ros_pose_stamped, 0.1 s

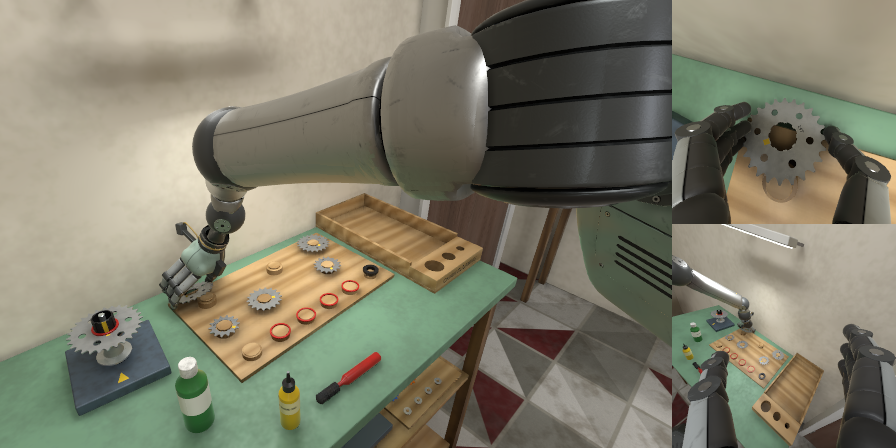R 512 -113 537, 51 81 -28, 85 -43 31, 126, tips 0 -75 145, 23 74 147, 0 74 147, -23 74 147. L 664 546 28, 23 43 -87, 65 -73 -19, 84, tips 0 56 145, 23 -45 147, 0 -46 147, -23 -55 146. Base. Camera -116 427 603, 84 -24 -49, -27 -96 2
right_pose: {position: {x: 0.5123, y: -0.1126, z: 0.5371}, orientation: {x: -0.627, y: -0.496, z: -0.567, w: 0.198}}
right_gripper: {position: 0.1261}
right_thumb: {thumb_x: 0.0000, thumb_y: -0.0753, thumb_z: 0.1451}
right_index: {index_x: 0.0230, index_y: 0.0736, index_z: 0.1467}
right_middle: {middle_x: 0.0000, middle_y: 0.0736, middle_z: 0.1467}
right_ring: {ring_x: -0.0230, ring_y: 0.0736, ring_z: 0.1467}
left_pose: {position: {x: 0.6640, y: 0.5460, z: 0.0284}, orientation: {x: -0.912, y: -0.325, z: -0.186, w: 0.169}}
left_gripper: {position: 0.0844}
left_thumb: {thumb_x: 0.0000, thumb_y: 0.0564, thumb_z: 0.1452}
left_index: {index_x: 0.0230, index_y: -0.0453, index_z: 0.1468}
left_middle: {middle_x: 0.0000, middle_y: -0.0458, middle_z: 0.1469}
left_ring: {ring_x: -0.0230, ring_y: -0.0553, ring_z: 0.1462}
base: {forward: 0.0000, left: 0.0000, turn_left: 0.000}

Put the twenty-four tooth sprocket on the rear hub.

right_pose: {position: {x: 0.5124, y: -0.1124, z: 0.5370}, orientation: {x: -0.627, y: -0.496, z: -0.567, w: 0.198}}
left_pose: {position: {x: 0.6625, y: 0.5468, z: 0.0301}, orientation: {x: -0.912, y: -0.323, z: -0.183, w: 0.173}}
left_gripper: {position: 0.0695}
left_thumb: {thumb_x: 0.0000, thumb_y: 0.0476, thumb_z: 0.1460}
left_index: {index_x: 0.0230, index_y: -0.0449, index_z: 0.1468}
left_middle: {middle_x: 0.0000, middle_y: -0.0453, middle_z: 0.1469}
left_ring: {ring_x: -0.0230, ring_y: -0.0456, ring_z: 0.1471}
base: {forward: 0.0001, left: 0.0001, turn_left: 0.000}
